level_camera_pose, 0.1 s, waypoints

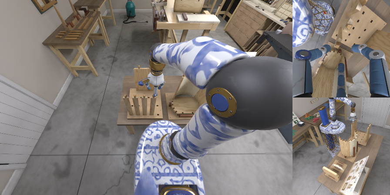R 51 491 361, 0 100 0, 0 0 100, 58, tips 0 -37 146, 32 19 147, -32 18 146. Base. Head 0 58. Camera 861, 0 85 53, 100 0 0
R513623340500600500500500600058t500500500i500500500m500500500 B500500500 E500500

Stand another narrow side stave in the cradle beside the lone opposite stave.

R513623340500600499500501600059 E503500
